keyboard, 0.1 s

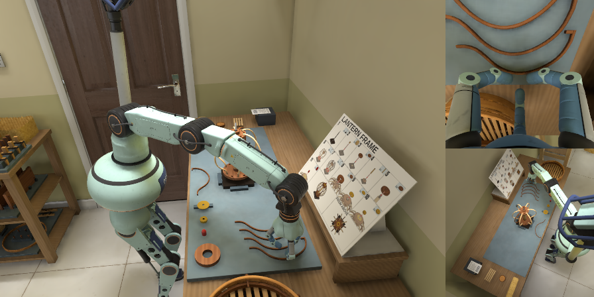R 170 790 651, 0 100 0, 90 0 -44, 26, tips 0 -21 132, 18 10 132, -18 11 132. Base. Camera 851, -2 52 86, 100 5 0

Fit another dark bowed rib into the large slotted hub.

> f5 s1
